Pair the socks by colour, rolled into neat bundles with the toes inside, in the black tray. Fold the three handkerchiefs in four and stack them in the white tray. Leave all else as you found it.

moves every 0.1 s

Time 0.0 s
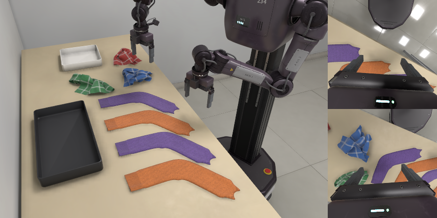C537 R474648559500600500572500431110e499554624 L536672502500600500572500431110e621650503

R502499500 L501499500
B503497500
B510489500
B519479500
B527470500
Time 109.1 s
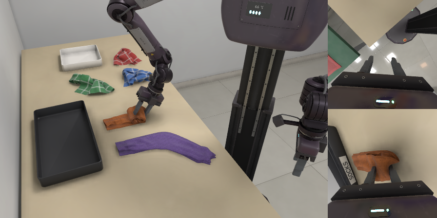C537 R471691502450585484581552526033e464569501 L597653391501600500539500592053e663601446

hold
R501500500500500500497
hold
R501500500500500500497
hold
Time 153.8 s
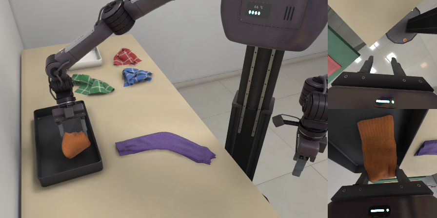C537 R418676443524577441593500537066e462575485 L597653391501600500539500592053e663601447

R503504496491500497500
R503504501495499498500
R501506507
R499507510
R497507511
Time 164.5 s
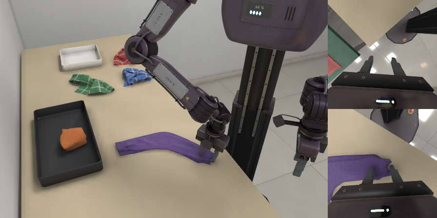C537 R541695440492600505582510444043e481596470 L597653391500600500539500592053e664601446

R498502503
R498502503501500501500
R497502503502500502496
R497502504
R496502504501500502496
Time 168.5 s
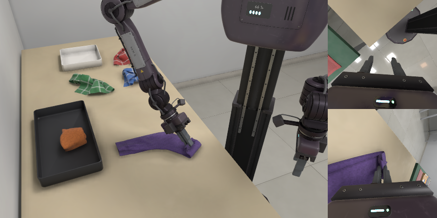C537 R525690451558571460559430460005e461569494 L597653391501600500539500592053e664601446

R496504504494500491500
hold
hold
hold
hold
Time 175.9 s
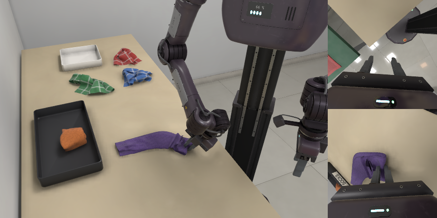C537 R523694453457585530570552452007e507607489 L597653391500600500539500592053e663601446

hold
R500500500500500500497
hold
hold
hold
R501500500499500500500
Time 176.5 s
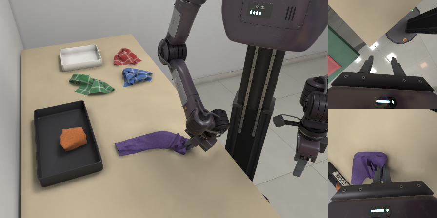C537 R523694453457585530570553452004e507607489 L597653391500600500539500592053e663601446

R501500500499500499506
R501497500496500495500e481494504
R501495500494500492500
R501494501493500490500e458482503
R500493501492500489500e455476502
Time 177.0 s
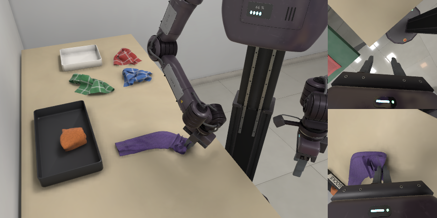C537 R523692453465591524575542448004e495603491 L597653391500600500539500592053e664601446

R500493501492500489500
R500494501493500489500
R500495501493499488500
R500495501492499487500
R499495502492498487500
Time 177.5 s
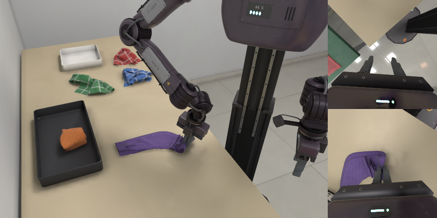C537 R522689453486599510582517445004e473587490 L597653391500600500539500592053e664601446

R498494503492498487500
R497494503491498487500
R496494502491498487500
R496495502492498487500
R496496503492498487500
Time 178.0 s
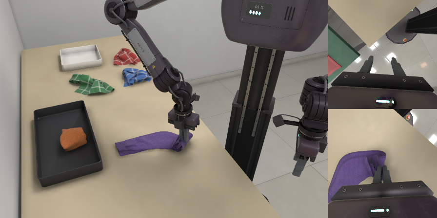C537 R520686455511599495584488448004e462570496 L597653391501600500539500592053e664601446

R496497503491498487500
R495497504491497487500
R495498504492497487500
R495499504493497487500
R495501504494496487500
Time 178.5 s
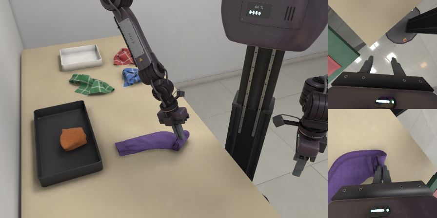C537 R517685456535592481580460456004e459560500 L597653391501600500539500592053e664601446

R494501504493496486500
R494501504493496486500
R493502505493496486500
R494502504493496486506
R494502504494496487500
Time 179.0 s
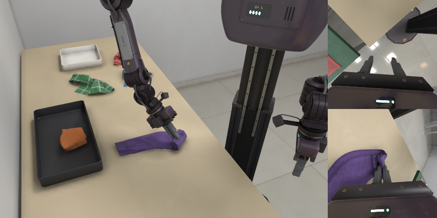C537 R512686458560576474569435469004e460561500 L597653391501600500539500592053e663601446

R494502503495496489500
R495503503496496490500
R495504503497496491500
R495505503497496492500
R498503502498497496500
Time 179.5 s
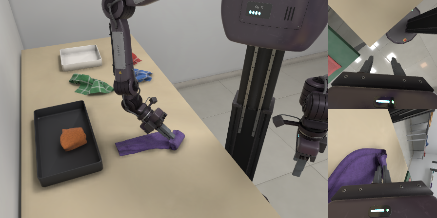C537 R509688460574562474558422479004e462568497 L597653391501600500539500592053e664601446

hold
hold
R501499501500500500500
hold
hold
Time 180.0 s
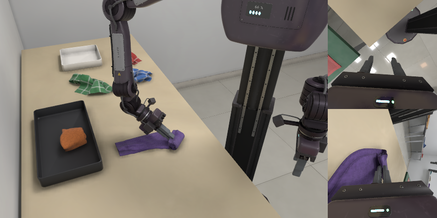C537 R509689460576560474557420481004e462569496 L597653391501600500539500592053e664601446

hold
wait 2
R499502501
R497504502500500500510
R498502501500500500506
R499499501500500500516
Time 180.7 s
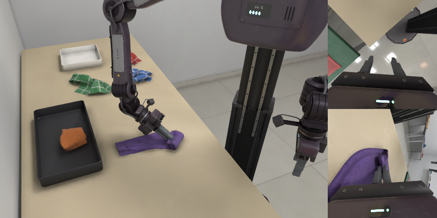C537 R507690461576560474557420481004e462570496 L597653391501600500539500592053e664601446

R499497501
R500496501
R500497501
R499498501
R499498501
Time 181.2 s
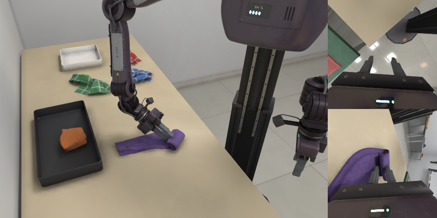C537 R506689461576560474557420480020e462569496 L597653391501600500539500592053e664601446

R499497501
R497496502500500502500
R494496503501500504500
R492494504502500505500
R491492504502500504500
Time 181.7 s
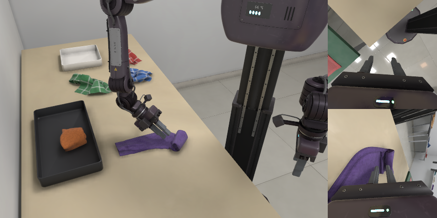C537 R503686462572565476561424479020e460565497 L597653391501600500539500592053e664601446

R492491503501500504500
R494492502501500505506
R497492502503499509500
R500493502504498514512
R503493501505498516500
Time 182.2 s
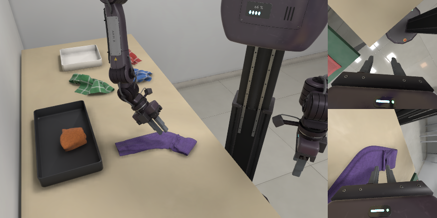C537 R500682463560578481574437477023e458555500 L597653391501600500539500592053e663601446

R505492500505499516518
R506492498505499516500
R508492498505498516506
R510491498505498516500
R512490497505498516506
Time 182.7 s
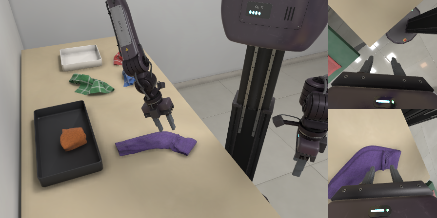C537 R504678462534594490590465474049e457549501 L597653391501600500539500592053e664601446

R514490496505498516500
R515490496504498515500
R510493497502499510500
hold
R500500500
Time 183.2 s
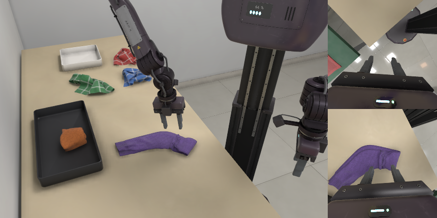C537 R509674460517598495595483475050e457552500 L597653391501600500539500592053e664601446

hold
hold
hold
R513506494502504505500e502519491
R525511488505509510500
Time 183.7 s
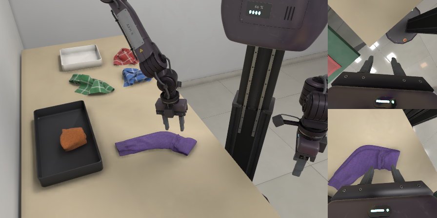C537 R512676458512599497595488470050e457555499 L597653391501600500539500592053e663601446

R528512487506510512500
R525512489505510512500
R521511490505510511500
R517511493505510511500
R510511495505509512500
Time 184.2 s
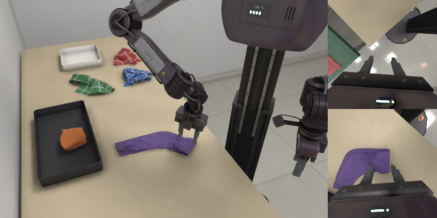C537 R523682453493600506588509454050e467580489 L597653391501600500539500592053e663601446

R506511498505509511500
R504511500503506507500
R502511501
R500511501
R500511501
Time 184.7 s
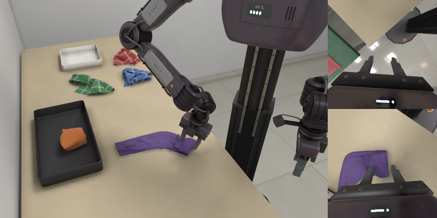C537 R524689452482598512582521447050e475590486 L597653391500600500539500592053e664601446

R500510501
R500509501
R501507500
R501506501500500500497
R500503502500500501500
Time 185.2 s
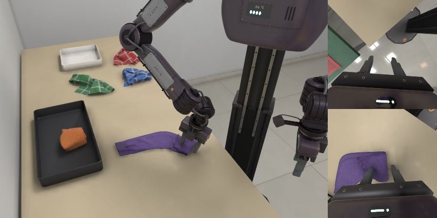C537 R524694452482598512582521447050e475591484 L597653391501600500539500592053e663601446

R498501502501500502500
R498500502502500502500
R497500503502500503497
R497501503502500503500
R497501503502500504497
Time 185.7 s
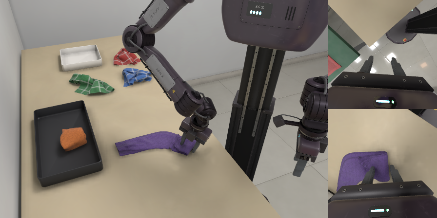C537 R523694453478597514581526448041e478593484 L597653391500600500539500592053e663601446

R496501504503500505500e508508497
R496501504503500505497
R494501504504500506500
R495501504504500507497
R494502504505500508500
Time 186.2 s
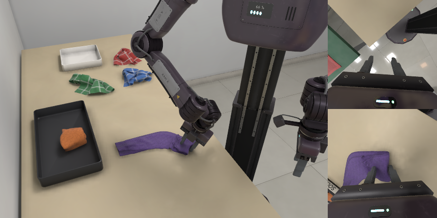C537 R522693453469593520578537450036e484598484 L598653391500600500539500592053e664601446

R495502504506500509497e536518514
R494503504507500512500e545519519
R494503506508500513497e544516513
R493504507507501511500e528509505
R492504507505501507497e512503501
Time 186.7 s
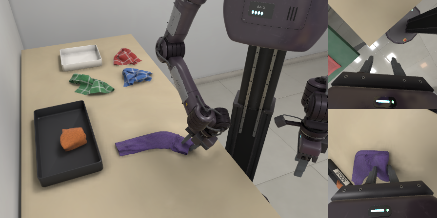C537 R522692453454584529570555455027e505606492 L598654390500600500539500592053e664601446

Re503501499
R493504506502500502497
hold
R495504504501500502497
hold
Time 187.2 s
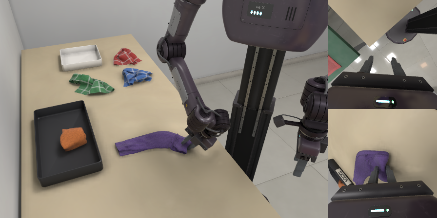C537 R521693454453583531570556456021e506606492 L598654391500600500539500592053e664601446

R496503503501500501497
hold
R496502502500500501497
hold
R497501501500500500497
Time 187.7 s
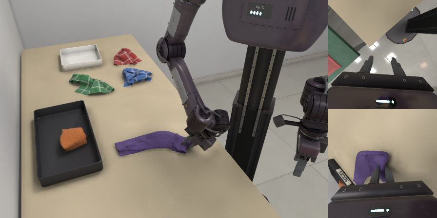C537 R521693455452582531569557456012e506606492 L598653391500600500539500592053e663601446

hold
R499500501500500500497
R500499500498500498500
R501496500494500492497e476490506
R500494500492500488500e462483507
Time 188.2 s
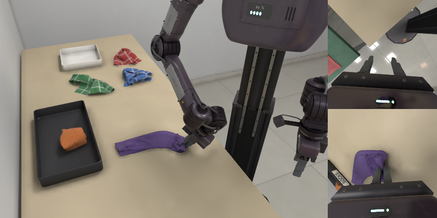C537 R520693455456586528572552454006e501605493 L597653391500600500539500592053e664601446

R500493501492500487500e456479501
R499493501492500487500
R499494501492500487500
R499494502492500487500
R499494502493498487500
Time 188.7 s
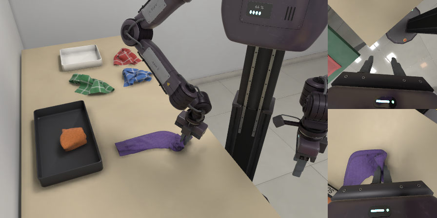C537 R519689455481597513583523448006e476589491 L597653390501600500539500592053e663601446

R498494503493497486500
R497493503492496486500
R496493502492496487500
R495494502493497487500
R494494502493496486500
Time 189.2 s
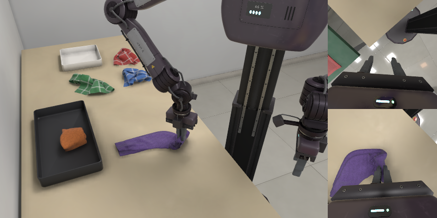C537 R517686457506600499588494453006e463571496 L597653391501600500539500592053e664601446

R494495502492496486500
R494495503492497487500
R494496504493497487500
R494498504493496486500
R494499503494495486500
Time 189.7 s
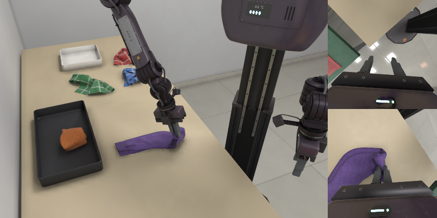C537 R513684458529595488587468461006e459559500 L597653391501600500539500592053e663601446

R493500504495495486500
R492501504495495485500
R492502504494495485500
R492502504494495485500
R492502505495495486500
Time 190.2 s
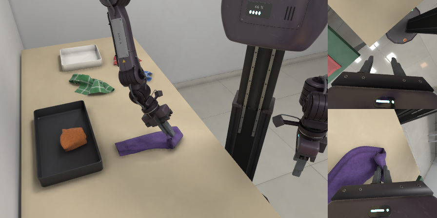C537 R507685460558580482576440475006e459558500 L597653391501600500539500592053e663601446

R492503505495495486500
R493503504496495487500
R493504504497496489500
R494505504498496490500
R494506504498495491500
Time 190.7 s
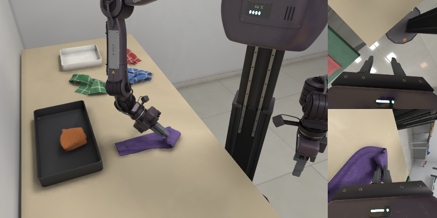C537 R503687462574565483563424485006e460566496 L597653391501600500539500592053e663601446

R496505503498496494500
R499502501
R501500501500500499500
hold
hold
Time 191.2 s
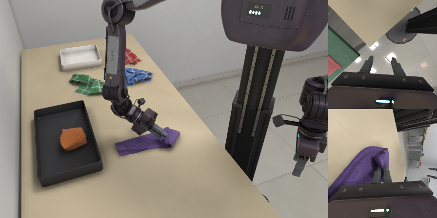C537 R502689463578560484559420488006e462570492 L597653391501600500539500592053e663601447

hold
hold
R500502500
R500505501500500500504
R500503501
R500498501500500500514
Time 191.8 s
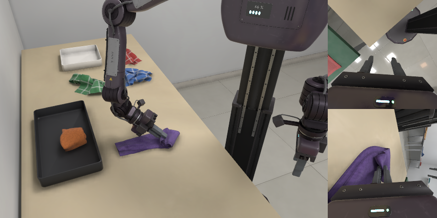C537 R501690463579560485559420488006e462572492 L597653391501600500539500592053e663601446

R499496501
R500496501
R500497500
R499498501
R499498501
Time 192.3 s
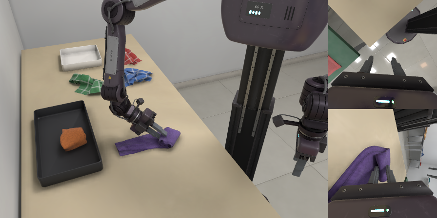C537 R500689463579560485559420488020e461570492 L597653391501600500539500592053e663601446

R499498501
R496497501500500502500
R493495502500500504500
R492493503501500505500
R491493502501500505500
